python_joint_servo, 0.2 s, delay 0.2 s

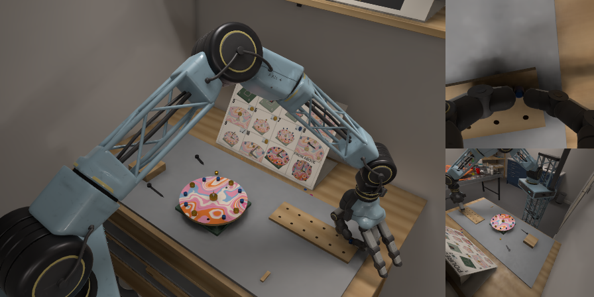R joints -27 60 -37 86 43 49 51, 819 45 891, 0 0 -100, 23 -97 0, 8, tips 0 -17 158, 30 125 156, 0 14 161, -30 124 157. Torso joints 582. Camera 164 -516 1778, 32 74 -59, 92 -39 2
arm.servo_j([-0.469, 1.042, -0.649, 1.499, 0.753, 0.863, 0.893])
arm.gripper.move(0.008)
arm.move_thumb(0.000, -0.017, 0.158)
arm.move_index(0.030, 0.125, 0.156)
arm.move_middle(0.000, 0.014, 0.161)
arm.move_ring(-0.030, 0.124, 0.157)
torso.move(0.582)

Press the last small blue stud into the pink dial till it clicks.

arm.gripper.move(0.000)
arm.move_thumb(0.000, -0.010, 0.155)
arm.move_index(0.030, 0.119, 0.161)
arm.move_middle(0.000, 0.001, 0.154)
arm.move_ring(-0.030, 0.119, 0.162)
